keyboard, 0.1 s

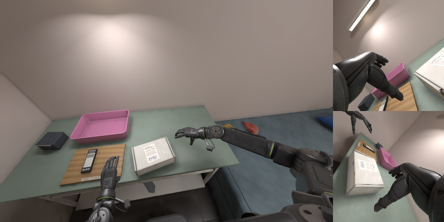R 100 569 359, -31 94 11, -89 -33 30, 81, tips 12 -11 103, 18 89 104, 3 89 105, -11 90 102, -24 88 86. L -240 578 209, -13 71 69, 13 71 -70, 81, tips 13 11 103, 18 -90 104, 4 -89 105, -11 -90 102, -23 -86 87. Base. Head -9 43. Camera 756, 0 68 73, 100 0 0

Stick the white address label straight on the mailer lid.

-
